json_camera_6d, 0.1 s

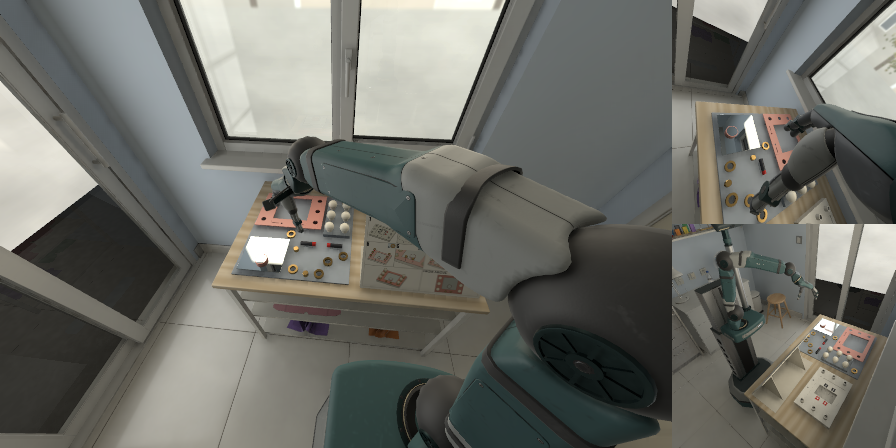R -121 -25 588, -1 69 73, -57 -60 56, 96, tips 15 -12 123, 21 106 124, 4 106 125. Base. Head 7 47. Camera 1534, 0 -68 -73
{"arm": {"position": [-0.121, -0.025, 0.588], "rotation": [-0.820, 0.412, -0.398, -0.573, -0.598, 0.561], "gripper": 0.096, "thumb": [0.015, -0.012, 0.123], "index": [0.021, 0.106, 0.124], "middle": [0.004, 0.106, 0.125]}, "base": [0.000, 0.000, 0.000], "head": [0.120, 0.824]}

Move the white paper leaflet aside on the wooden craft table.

{"arm": {"position": [-0.061, -0.054, 0.615], "rotation": [-0.887, 0.334, -0.319, -0.461, -0.653, 0.601], "gripper": 0.096, "thumb": [0.015, -0.012, 0.123], "index": [0.021, 0.106, 0.124], "middle": [0.004, 0.106, 0.125]}, "base": [0.000, 0.000, 0.000], "head": [0.120, 0.824]}
